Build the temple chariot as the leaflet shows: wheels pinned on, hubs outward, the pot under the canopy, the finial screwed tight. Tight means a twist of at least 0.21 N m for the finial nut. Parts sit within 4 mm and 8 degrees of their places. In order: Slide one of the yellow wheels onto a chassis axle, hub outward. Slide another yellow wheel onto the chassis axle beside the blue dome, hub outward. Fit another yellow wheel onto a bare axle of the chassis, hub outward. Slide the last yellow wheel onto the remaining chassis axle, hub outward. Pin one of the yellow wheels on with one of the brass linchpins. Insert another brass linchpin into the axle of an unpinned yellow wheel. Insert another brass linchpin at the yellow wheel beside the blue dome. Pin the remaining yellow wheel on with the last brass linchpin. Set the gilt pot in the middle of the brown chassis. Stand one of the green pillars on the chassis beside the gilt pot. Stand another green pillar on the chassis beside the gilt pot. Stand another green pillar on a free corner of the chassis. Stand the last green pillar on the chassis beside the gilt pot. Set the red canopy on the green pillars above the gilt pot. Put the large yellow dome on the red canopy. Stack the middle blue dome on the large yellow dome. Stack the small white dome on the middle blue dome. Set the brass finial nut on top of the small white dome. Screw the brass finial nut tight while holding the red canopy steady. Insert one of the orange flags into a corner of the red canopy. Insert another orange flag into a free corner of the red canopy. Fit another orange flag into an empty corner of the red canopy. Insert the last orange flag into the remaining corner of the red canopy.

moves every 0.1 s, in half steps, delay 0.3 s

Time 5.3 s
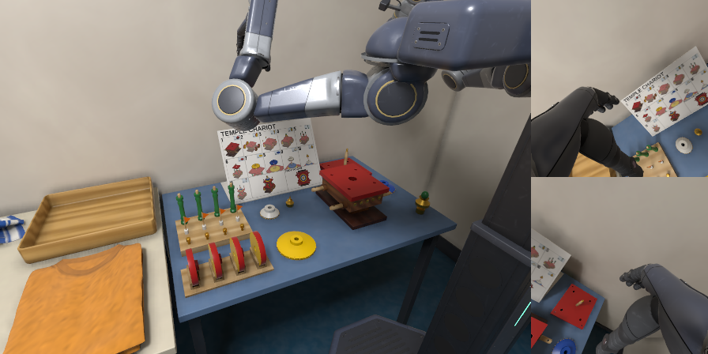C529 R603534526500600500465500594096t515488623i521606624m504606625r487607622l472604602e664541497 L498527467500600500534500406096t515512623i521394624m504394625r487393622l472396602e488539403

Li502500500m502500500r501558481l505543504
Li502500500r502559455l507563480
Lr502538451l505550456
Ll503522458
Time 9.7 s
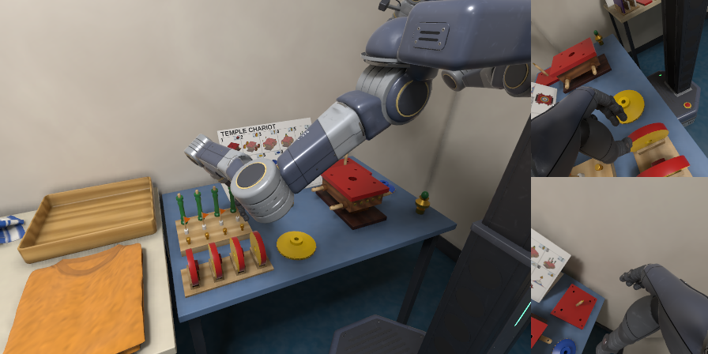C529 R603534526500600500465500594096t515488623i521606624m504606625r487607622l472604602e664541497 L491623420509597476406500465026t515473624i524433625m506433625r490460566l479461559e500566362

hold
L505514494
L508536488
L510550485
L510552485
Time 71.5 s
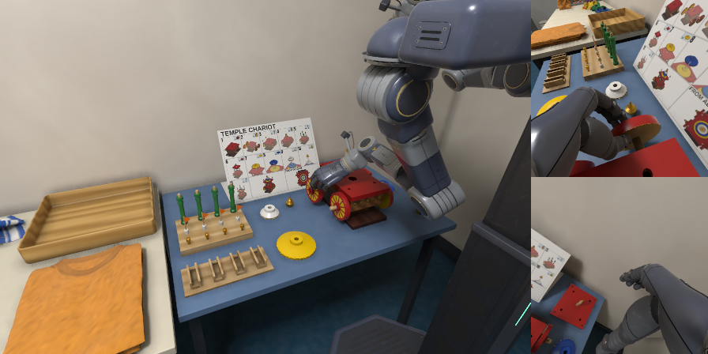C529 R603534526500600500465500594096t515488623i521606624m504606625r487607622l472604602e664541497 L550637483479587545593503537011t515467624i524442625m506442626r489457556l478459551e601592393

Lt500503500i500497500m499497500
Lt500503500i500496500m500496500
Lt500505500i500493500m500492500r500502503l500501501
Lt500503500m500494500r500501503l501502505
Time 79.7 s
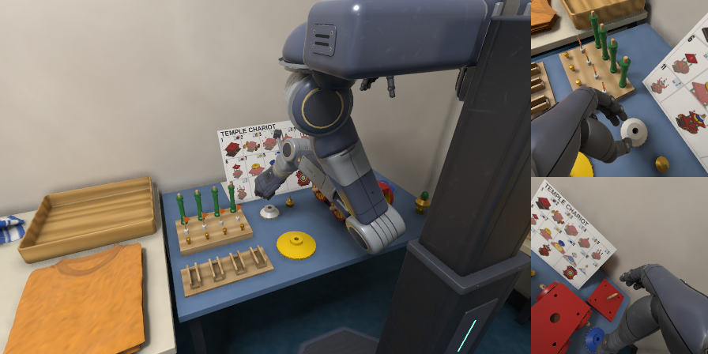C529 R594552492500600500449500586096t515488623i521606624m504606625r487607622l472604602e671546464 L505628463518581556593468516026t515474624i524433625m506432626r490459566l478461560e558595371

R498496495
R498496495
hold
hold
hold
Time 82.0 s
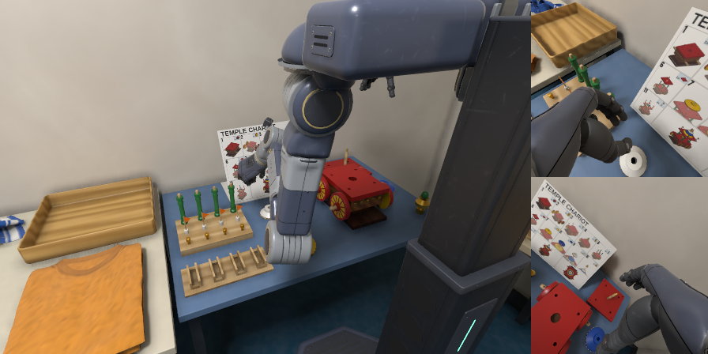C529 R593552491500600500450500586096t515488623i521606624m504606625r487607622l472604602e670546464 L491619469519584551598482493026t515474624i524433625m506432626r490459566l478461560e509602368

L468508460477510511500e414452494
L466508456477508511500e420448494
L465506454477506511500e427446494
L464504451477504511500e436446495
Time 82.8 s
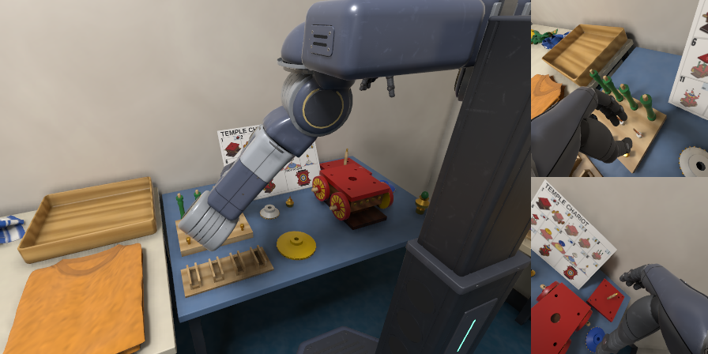C529 R593552491500600500450500586096t515488623i521606624m504606625r487607622l472604602e671546464 L477622452510598520598494482026t515474624i524433625m506432626r490459566l478461560e471583364

L477498469486500506500e475468501
L481498475488500505500e482474500
L488498483494498504500e488484501
L495498491
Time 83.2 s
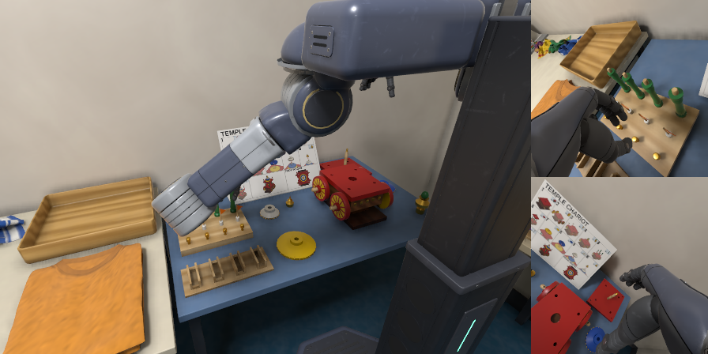C529 R593552491500600500450500586096t515488623i521606624m504606625r487607622l472604602e670546464 L470622443503600506598498483026t515474624i524433625m506432626r490459566l478461560e463573363

L500498496
hold
hold
L501520498t500499500i500501500m500501499
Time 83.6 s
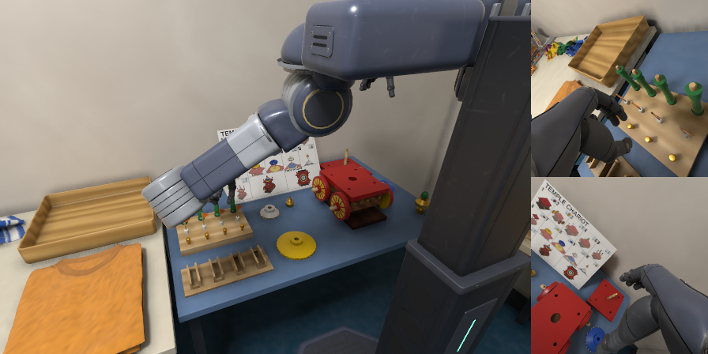C529 R593552491500600500450500586096t515488623i521606624m504606625r487607622l472604602e670546464 L467622439500600500599500484026t515474624i524433625m506432626r490459566l478461560e460569363

L501544498
L503560499498502499500
L501566498e509514504
L501556498e508512506
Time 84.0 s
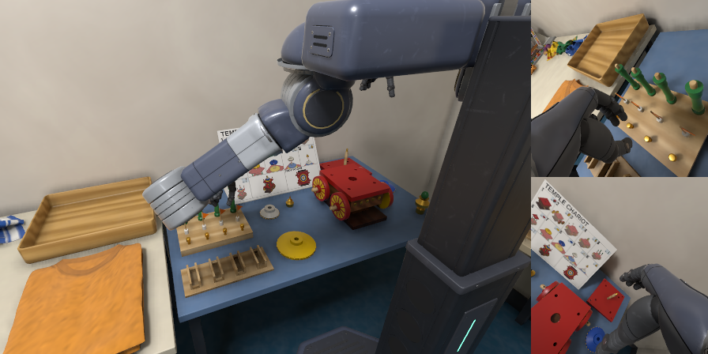C529 R593552491500600500450500586096t515488623i521606624m504606625r487607622l472604602e670546464 L467625439500600500599500484025t515473624i524433625m506433625r490459566l478461560e460569362

L501538498e507510504
L503518499
hold
hold
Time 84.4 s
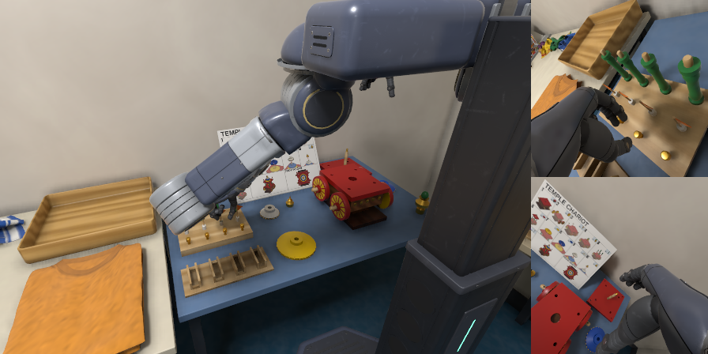C529 R593552491500600500450500586096t515488623i521606624m504606625r487607622l472604602e670546464 L467637438500600499599499483024t515473624i524433625m506433625r490459566l478461560e462573363

hold
L499518497
L498534499501500503500
L498538499
L501536498
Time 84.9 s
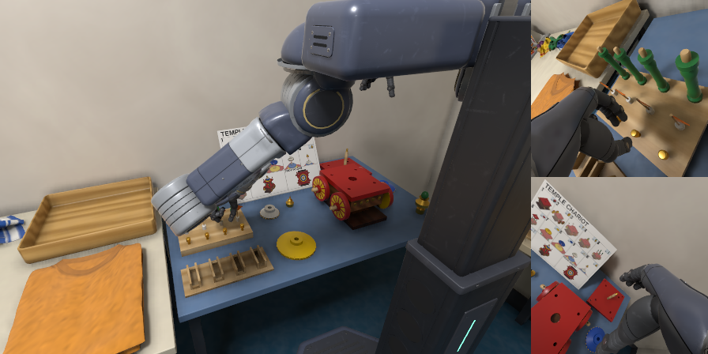C529 R593552491500600500450500586096t515488623i521606624m504606625r487607622l472604602e670546464 L467639439500600500599500483024t515473624i524434625m506433625r490459566l478461560e463573363

L501532498
L503524499
L501512498e499500506
hold
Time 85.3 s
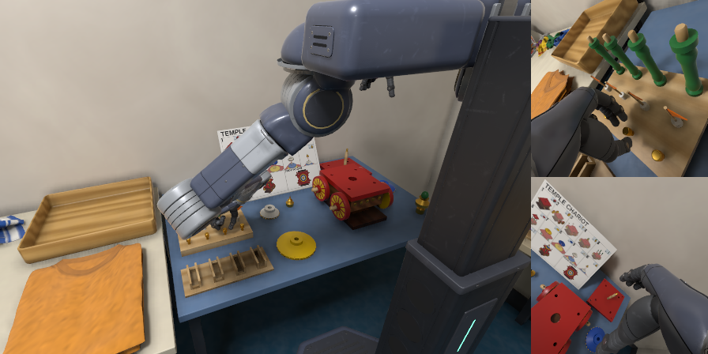C529 R593552491500600500450500586096t515488623i521606624m504606625r487607622l472604602e670546464 L467648439499600500599501483024t515473624i524434625m506433625r490459566l478461560e465576363

hold
hold
Lt500495500i500505500m501504500
hold
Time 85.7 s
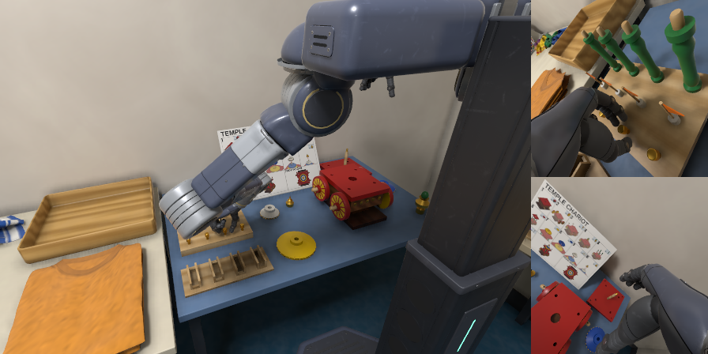C529 R593552491500600500450500586096t515488623i521606624m504606625r487607622l472604602e670546464 L467651439499600500599501483024t515473624i524434625m506433625r490459566l478461560e465577364

Lt500495500i500505500m500504500
Lt500495500i500505500m500504500
L501500498t500496500i500505500m500504500
Lt500495500i500506500m500504500
Lt500495500i500506500m500505500
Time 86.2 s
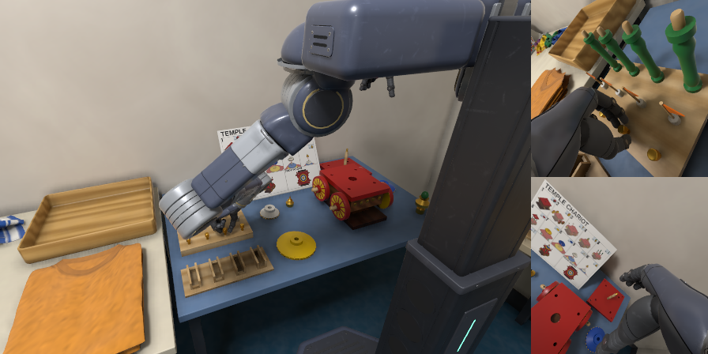C529 R593552491500600500450500586096t515488623i521606624m504606625r487607622l472604602e670546464 L467651439499600500599501483015t515468624i524439625m506438625r490459566l478461560e465577364

Lt500500499i499506500m499500500
Lt500494498i499503499m500502499r500500499
Lt501487495i498505497m500505497r500500497l501499498
hold
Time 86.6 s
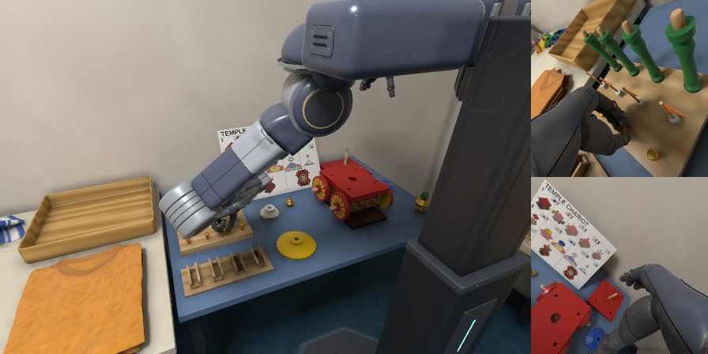C529 R593552491500600500450500586096t515488623i521606624m504606625r487607622l472604602e670546464 L467651439499600500599501483007t515464625i525444626m507441626r490459566l478461560e465577364

Lr500500497l501499497
L501486498m499506498r500500497
L501464498i499506498l501500498
L505444503501500498500t502488497r500500497l500500498
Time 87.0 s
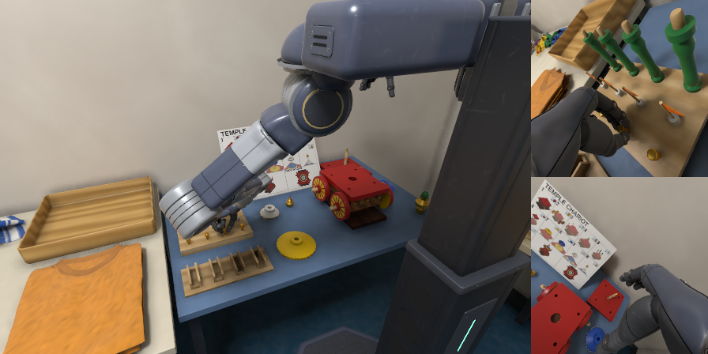C529 R593552491500600500450500586096t515488623i521606624m504606625r487607622l472604602e670546464 L467651439499600500599501483005t515463624i524445625m507441625r490459564l479460558e465577364

L518434509501504498500
L536436522500510500500t501488496m500507497r500499497l500500498e489490528
L559446540498516499500t501487495m500508496r500499497l500499498e493498555
L575456552500520500500i498507498m500509496l500499498e502508570
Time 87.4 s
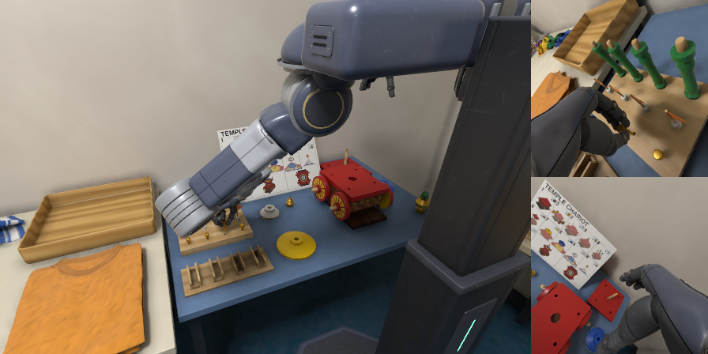C529 R593552491500600500450500586096t515488623i521606624m504606625r487607622l472604602e670546464 L468642439500600500599500483004t515462624i524445625m506441625r490459561l479460555e464575363

R501500498 L582466556500522500500t501486495i498507497r500499498l500499498e510514576
L584472556500524500500r500499498e517514579
L584476556500524500500l500499499e520510581
L582478556500524500500m500509496r500499499e524506583
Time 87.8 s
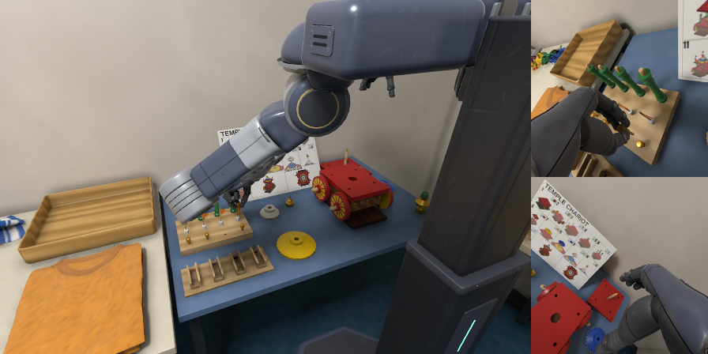C529 R593552491500600500450500586096t515488623i521606624m504606625r487607622l472604602e670546464 L481631449500600500595500470003t515462624i524446625m506441625r490458558l478459552e463575373

L582478556500524500500t501485494e527502582
L583476558503524499500e531496582
L583476558503522499500e535492579
L584476556500524500500e539488579
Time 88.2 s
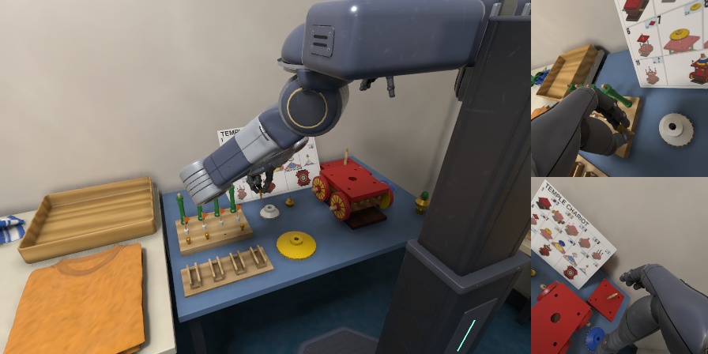C529 R593552491500600500450500586096t515488623i521606624m504606625r487607622l472604602e670546464 L499626461500600499588500453003t515462624i524446625m506441625r490457556l478458551e467577391

L582476556500524500500e542486574
L584476552501524498500e544484568
L587476545503524499500e546480565
L593476532503524499500e549480559
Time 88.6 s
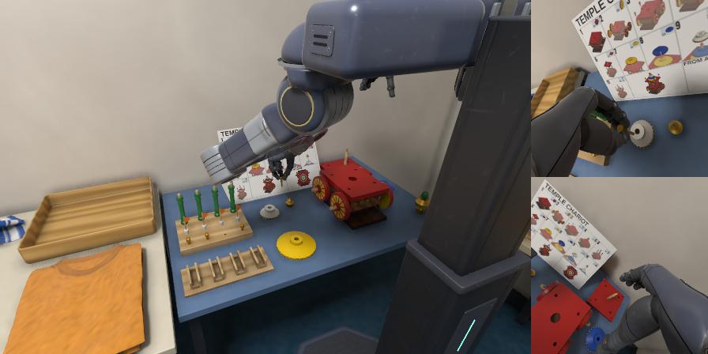C529 R593552491500600500450500586096t515488623i521606624m504606625r487607622l472604602e670546464 L518621475499600499578500438003t515462624i524446625m507441625r490457556l478458551e475575409

L598476519501524498500e552484552
L599478506501524498500e556486545
L599480497500522500500e558486542
L602482492500522500500e562486537
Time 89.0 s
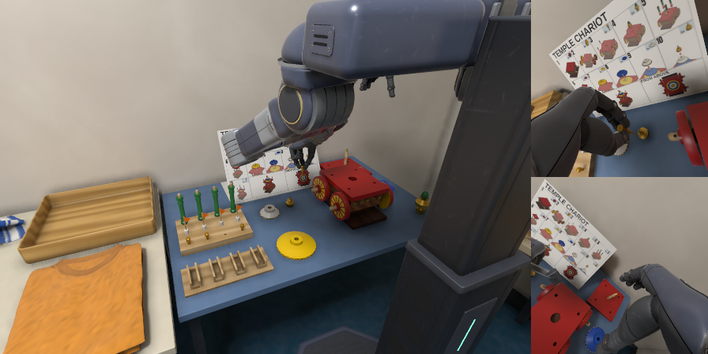C529 R593552491500600500450500586096t515488623i521606624m504606625r487607622l472604602e671546464 L538616484500600499566500425003t515462624i524446625m507441625r490457556l478458551e486571424

L603488490501522498500t501485495m499510495e565488532
L602492492503522499500e565488527
L600496491503524499500e568488524
L602500492501524498500e568488520
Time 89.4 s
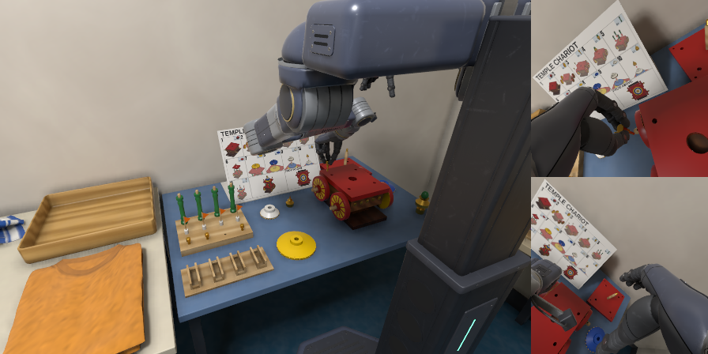C529 R593552491500600500450500586096t515488623i521606624m504606625r487607622l472604602e671546464 L561612484499600499552499415003t515462624i524446625m506441625r490457556l478458551e500568434

L602500492501522498500e573486515
L602500492500522500500e574484512
L602504492500524500500e575486506
L600512491501522498500e573488500
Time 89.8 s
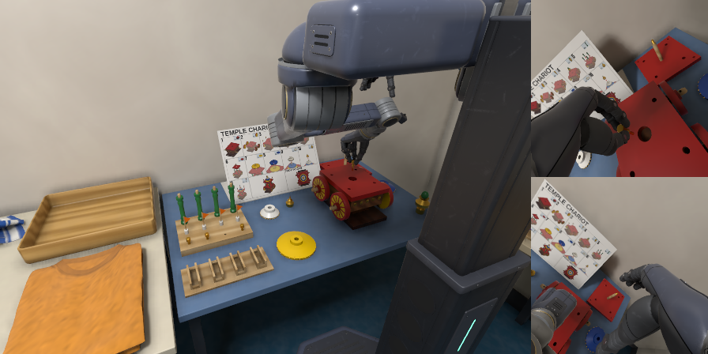C529 R593552491500600500450500586096t515488623i521606624m504606625r487607622l472604602e670546464 L584612483500600500536500407003t515462624i524446625m506442625r490457556l478458551e515565439

L597520492501522498500
L581534493501520498500
L556552494501514498500
L531558495501508498500
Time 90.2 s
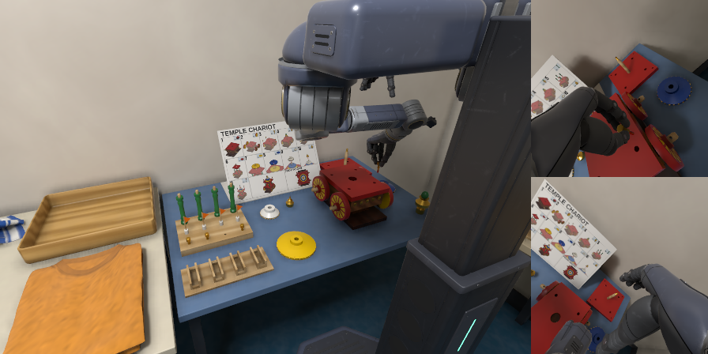C529 R593552491500600500450500586096t515488623i521606624m504606625r487607622l472604602e670546464 L604613481499600499522500402003t515462624i524446625m506442625r490457556l478458551e532562441

L512550497
L504534497
L499514497
hold
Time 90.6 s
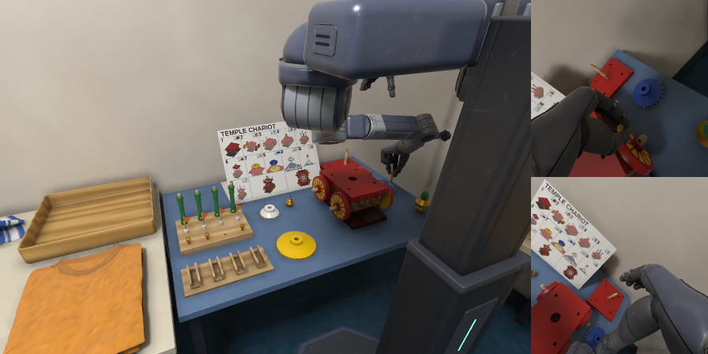C529 R593552491500600500450500586096t515488623i521606624m504606625r487607622l472604602e670546464 L618625480500600499510499401003t515462624i524446625m506442625r490457556l478458551e544564437

hold
hold
L495502496
L494506495502500501500
L494508495
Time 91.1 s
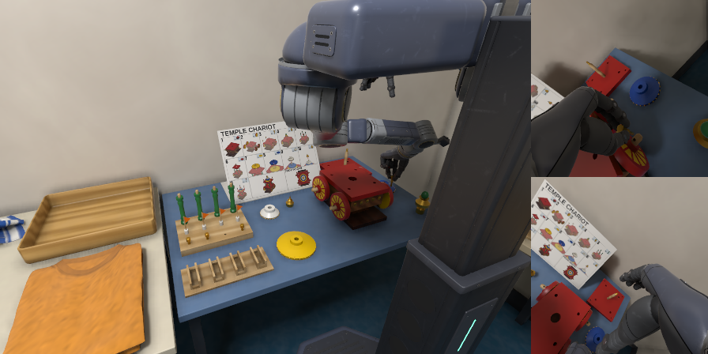C529 R593552491500600500450500586096t515488623i521606624m504606625r487607622l472604602e670546464 L618628480500600500511500401003t515462624i524446625m506442625r490457556l478458551e545565436

L494508495
L494506495503500499500e495498502
L494506495
L493508496
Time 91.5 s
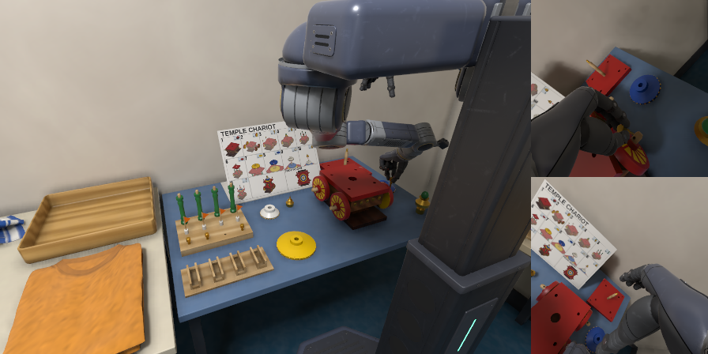C529 R593552491500600500450500586096t515488623i521606624m504606625r487607622l472604602e670546464 L617630480500600500511500401003t515462624i524446625m506442625r490457556l478458551e544566435

L494508495
L495506496
L497506496
L499506497t500485495i498506498m500510495
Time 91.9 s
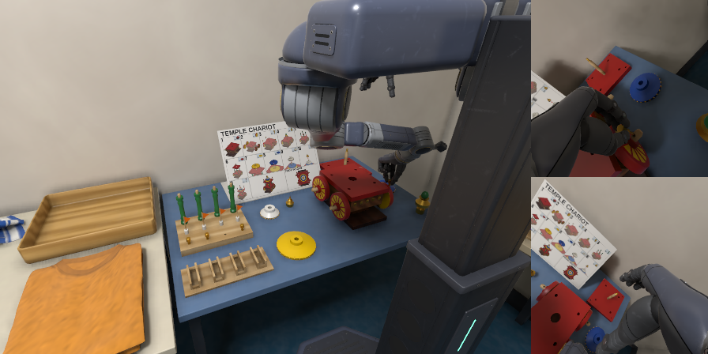C529 R593552491500600500450500586096t515488623i521606624m504606625r487607622l472604602e670546464 L616632479500600501511501401003t515462624i524446625m506442625r490457556l478458551e543566436

L500506496
L499504497
L499504497
L499502497
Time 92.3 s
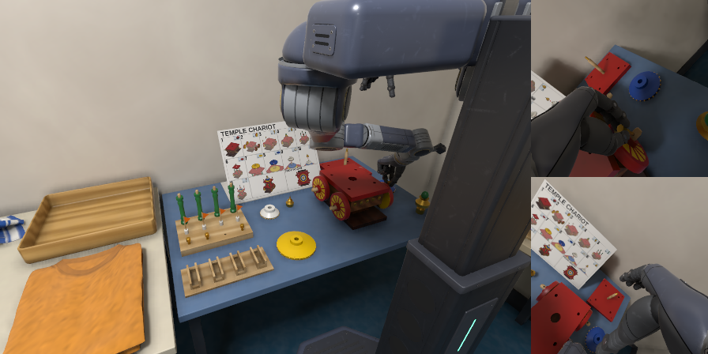C529 R593552491500600500450500586096t515488623i521606624m504606625r487607622l472604602e670546464 L616633479500600501510501401003t515462624i524446625m506442625r490457556l478458551e543567435

L499502497
L498504499
L499506497
L499506497
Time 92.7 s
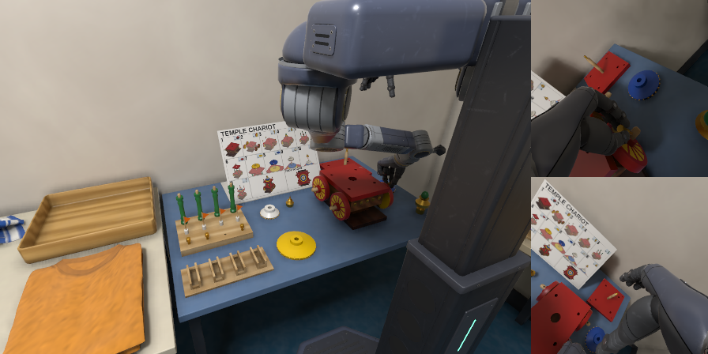C529 R593552491500600500450500586096t515488623i521606624m504606625r487607622l472604602e670546464 L616634479500600501511501401003t515462624i524446625m506442625r490457556l478458551e543568435

L499508497
L498508499
L498508499
L499508497
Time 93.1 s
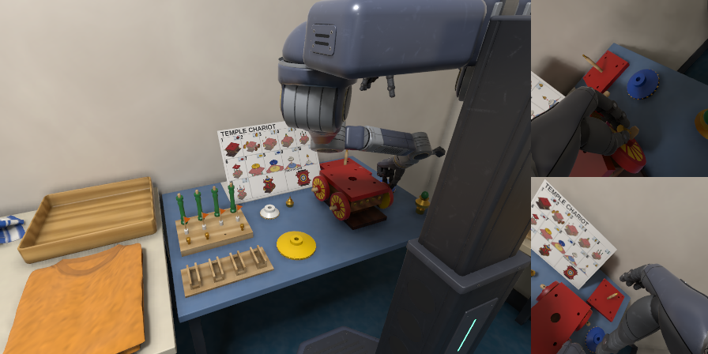C529 R593552491500600500450500586096t515488623i521606624m504606625r487607622l472604602e670546464 L616636479500600501511501401003t515462624i524446625m506442625r490457556l478458551e543568434

L499506497
L499504497
hold
hold
